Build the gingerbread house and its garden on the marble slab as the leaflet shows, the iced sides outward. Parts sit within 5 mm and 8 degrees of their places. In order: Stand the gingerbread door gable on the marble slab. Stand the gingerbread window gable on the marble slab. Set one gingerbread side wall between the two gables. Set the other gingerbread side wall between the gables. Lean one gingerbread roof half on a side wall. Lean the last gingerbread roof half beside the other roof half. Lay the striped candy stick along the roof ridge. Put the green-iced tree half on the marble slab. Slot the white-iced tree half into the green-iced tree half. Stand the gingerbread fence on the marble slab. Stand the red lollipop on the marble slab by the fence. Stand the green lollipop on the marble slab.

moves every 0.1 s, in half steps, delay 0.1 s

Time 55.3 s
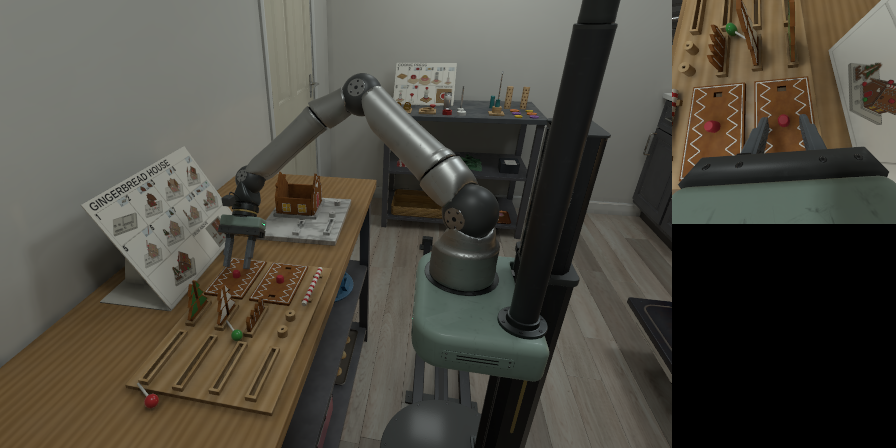C528 R432648468486579440403501523044e514549506

R498512491500500502500
hold
hold
R502500499500500500497
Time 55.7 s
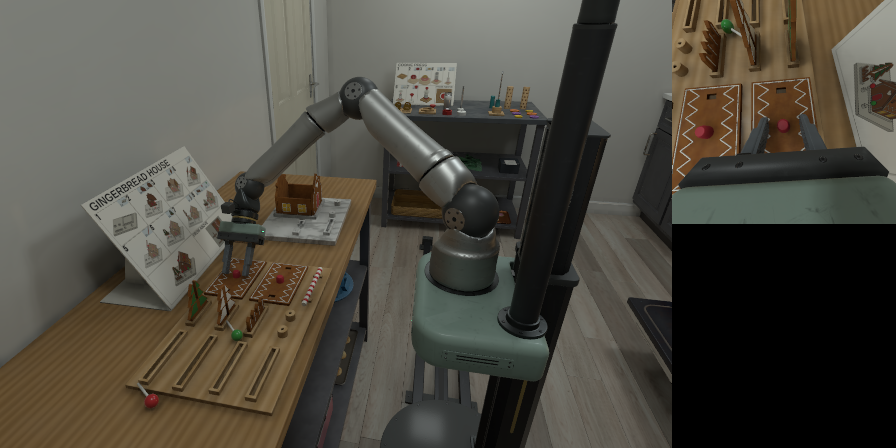C528 R431651466486578439403500523044e512551506

R500500500500500500496
R500500500500500500497
R500500500
R500500500500500500497
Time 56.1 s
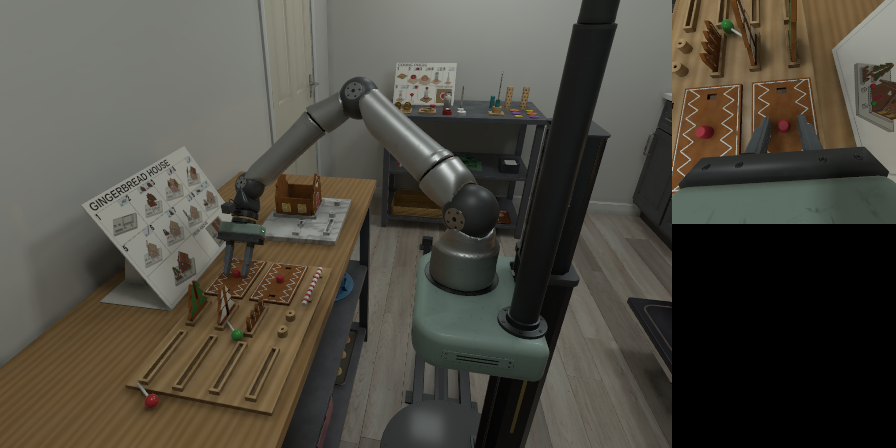C528 R432651466486578439403500523038e512551506

hold
R500500500500500500497
hold
R500500500500500500497
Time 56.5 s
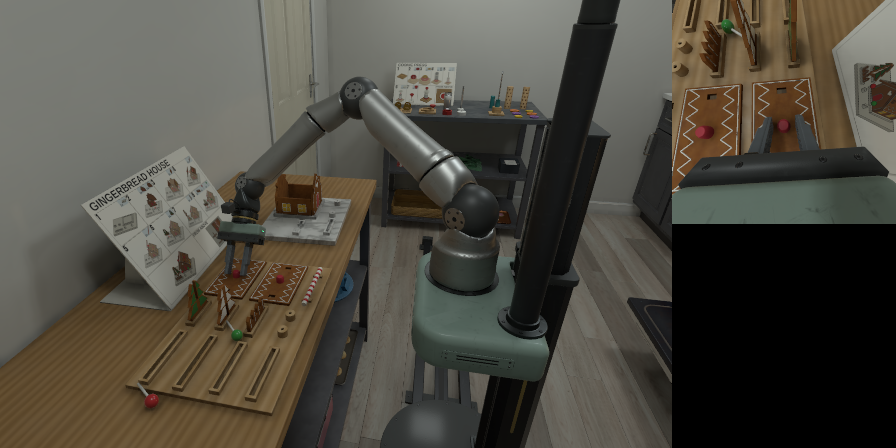C528 R432651466486578439403500523032e512551506

hold
R500500500500500500497
hold
R500500500500500500497
